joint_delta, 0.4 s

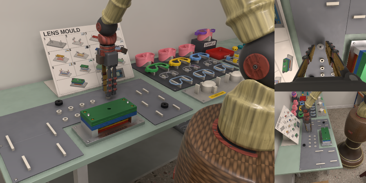R joints 29 38 26 77 0 39 -88, 600 -321 45, -1 0 -100, -86 51 1, 40. Torso joints 239. Base. Camera 108 604 573, 32 -83 -46, -93 -38 4

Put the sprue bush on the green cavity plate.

R500505503498500493500500 B500500500
